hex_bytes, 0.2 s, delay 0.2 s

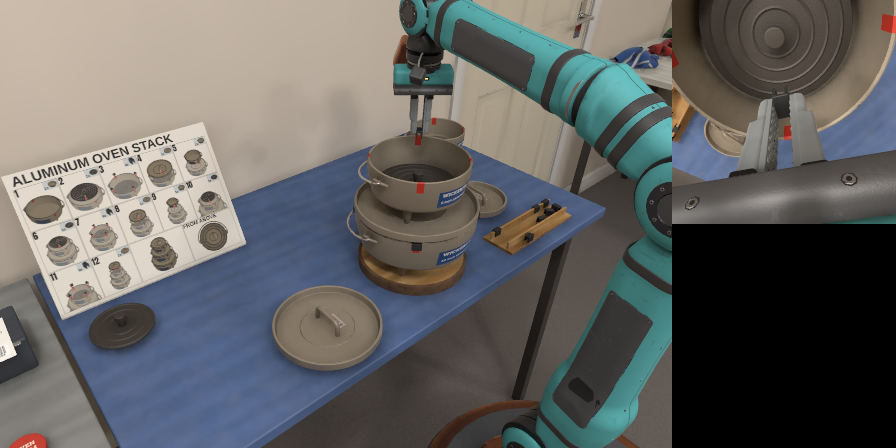R 165 448 1000, 1 100 0, -100 1 4, 12. Camera 762, -1 57 82, 100 1 0

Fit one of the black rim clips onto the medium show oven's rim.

85E90E8677FE80082EFFD
